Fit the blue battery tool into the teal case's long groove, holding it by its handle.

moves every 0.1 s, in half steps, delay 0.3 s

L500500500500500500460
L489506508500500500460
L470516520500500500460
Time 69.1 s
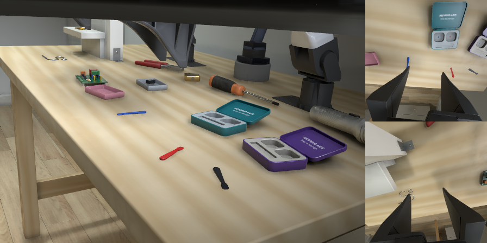C518 R428524538503600501545500411075 L496526406503600502545500411075

L450532530
L434548539500502500500
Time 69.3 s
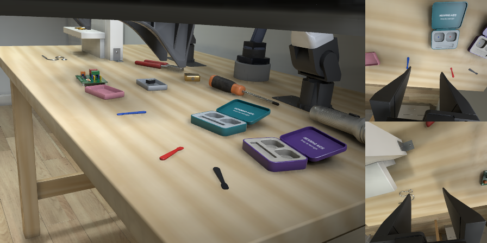C518 R428524538503600501545500411075 L495526407503600502545500411047

L439558539
L452562529503502500500
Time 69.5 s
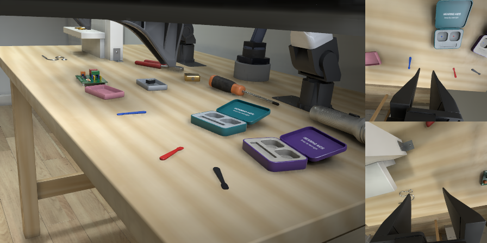C518 R428524538503600501545500411075 L489529411503600502545500411028

L472556516
L486548511
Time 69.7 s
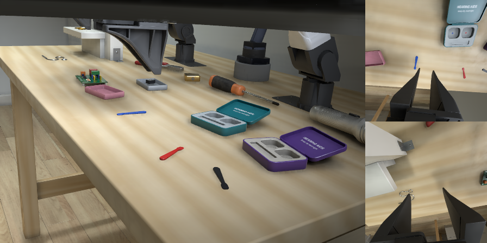C518 R428524538503600501545500411075 L485534414504600502544500410028

L495536506
L496524505
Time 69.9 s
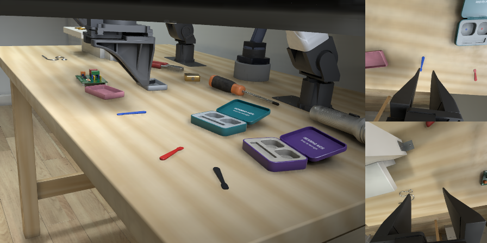C518 R428524538503600501545500411075 L481540415503600503544501410028

L498516504
hold
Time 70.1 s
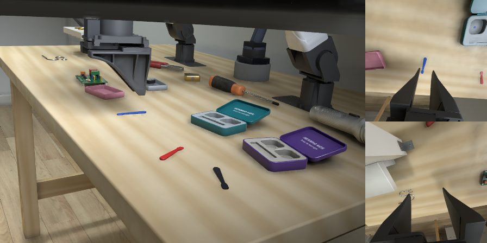C518 R428524538503600501545500411075 L481543416503600503544501410028

hold
L499508506502500499491
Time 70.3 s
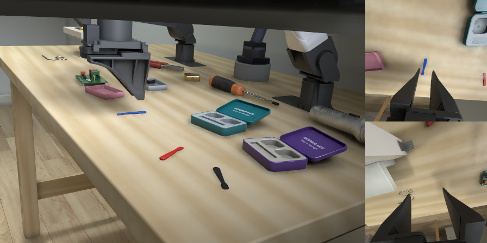C518 R428524538503600501545500411075 L481543416503600503544501410028

L499518508
L499530508500500500500
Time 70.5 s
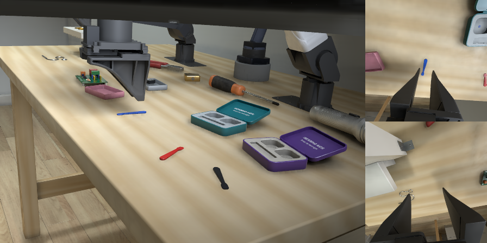C518 R428524538503600501545500411075 L481544416503600503544501410028

L500534507
L500532503
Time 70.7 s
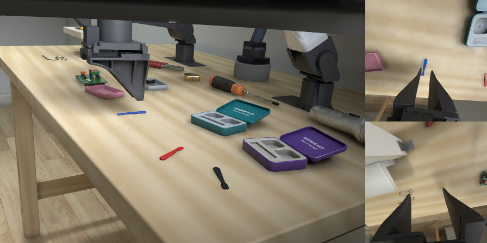C518 R428524538503600501545500411075 L481544416503600503544501410019

L498528501
L498524504
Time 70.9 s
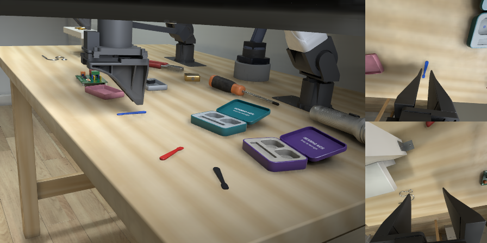C518 R428524538503600501545500411075 L481548416503600503544501410019

L500522503
L500522503
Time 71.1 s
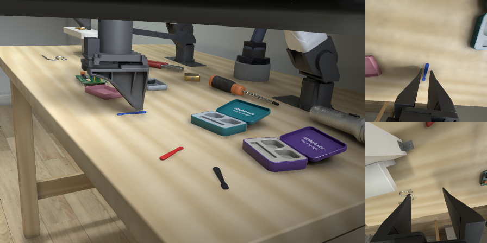C518 R428524538503600501545500411075 L480550416503600503544501410019

hold
hold
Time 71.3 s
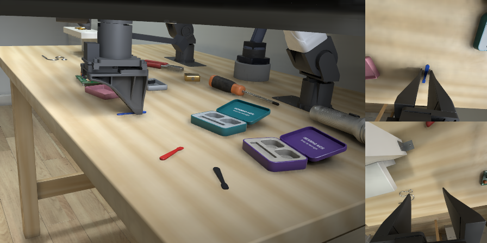C518 R428524538503600501545500411075 L480551417503600503544501410019

L500522503502500499488
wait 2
L500522500
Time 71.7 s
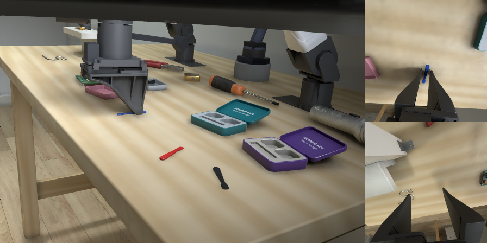C518 R428524538503600501545500411075 L480551417502600503544502410009

hold
hold
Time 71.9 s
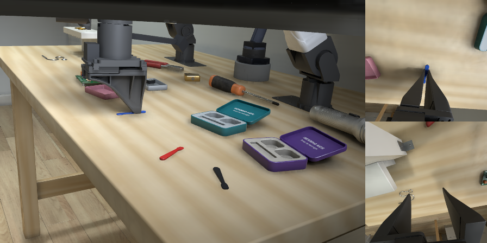C518 R428524538503600501545500411075 L480551417502600503544502410007

L503502500500512500500
L506484498501526502500
L512468496501536502500
L515454494501540504500
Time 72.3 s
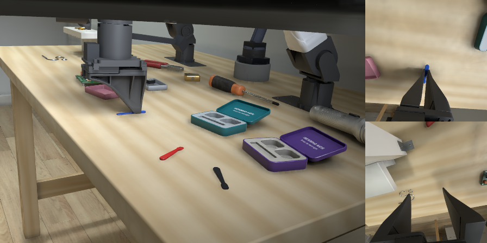C518 R428524538503600501545500411075 L480550417502600504541502409007

L519450488500542507500
L525456484502542506500
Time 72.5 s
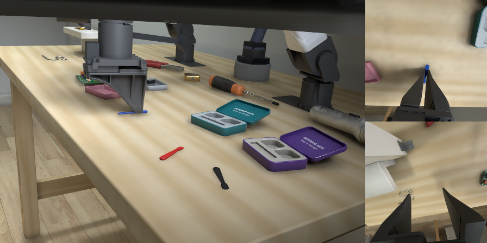C518 R428524538503600501545500411075 L482549417504600504530503405007

L534468482502544503500
L542478479504542502500
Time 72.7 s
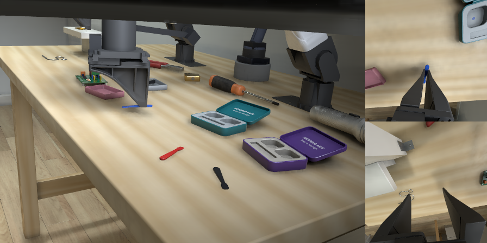C518 R428524538503600501545500411075 L484544415503600504517503401007

L546484478504540502500
L547486479503540500500
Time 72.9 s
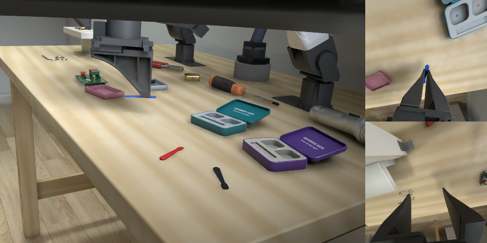C518 R428524538503600501545500411075 L487541413502600504501504400007

L546486478501542502500
L545488476502542503500
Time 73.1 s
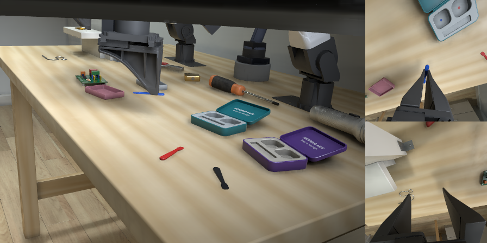C518 R428524538503600501545500411075 L491540411501600505488505401007

L545492476504542505500
L546494478502542503500
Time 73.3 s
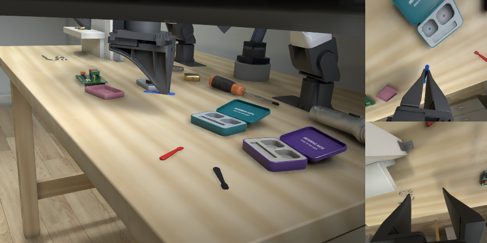C518 R428524538503600501545500411075 L497539408502600505470505405007

L546498478502542503500
L544500479502542503500
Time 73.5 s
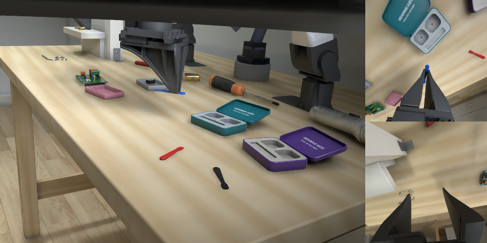C518 R428524538503600501545500411075 L501538406502600506457506410007

L546504478502542503500
L543506480504540505500
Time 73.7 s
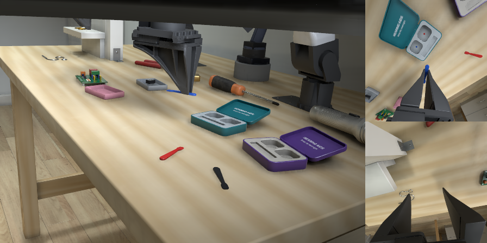C518 R428524538503600501545500411075 L505538404502600506447506415007

L532516483502534503500
L520524487501526504500
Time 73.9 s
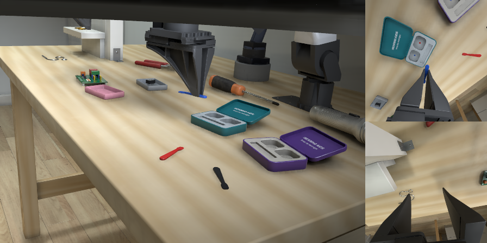C518 R428524538503600501545500411075 L510539401502600507433507426007

L511526494501516502500
L505522496
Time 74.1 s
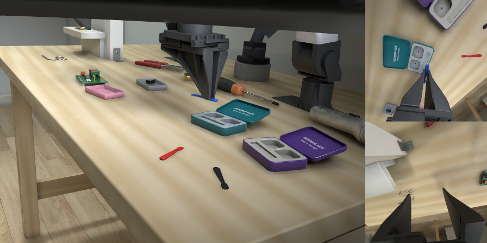C518 R428524538503600501545500411075 L513540400502600507425506434007

L500518500
L500516500
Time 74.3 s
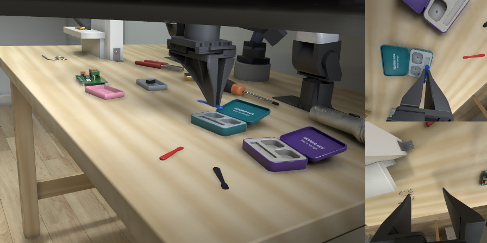C518 R428524538503600501545500411075 L514543399502600507422507437007

L503512500
hold
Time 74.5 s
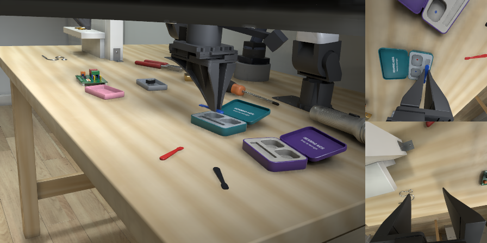C518 R428524538503600501545500411075 L514544399502600507422506438007

hold
hold
